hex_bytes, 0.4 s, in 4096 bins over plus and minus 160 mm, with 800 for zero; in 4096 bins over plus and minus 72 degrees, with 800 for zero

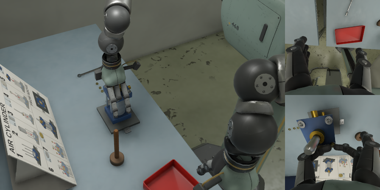R -72 840 801, 0 100 0, 43 0 -90, 4, tips 0 -11 129, 23 79 145, 0 10 131, -23 79 145. L 193 656 336, 0 100 0, -47 0 88, 126, tips 0 76 145, 23 -74 147, 0 -74 147, -23 -74 147. Base. Camera 996, 3 72 69, 100 -4 0

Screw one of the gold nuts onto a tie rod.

8008008007F880837FF168007B18208008127FE800860833800800800800800800800800800000800800800800800800800800800800800800800800800
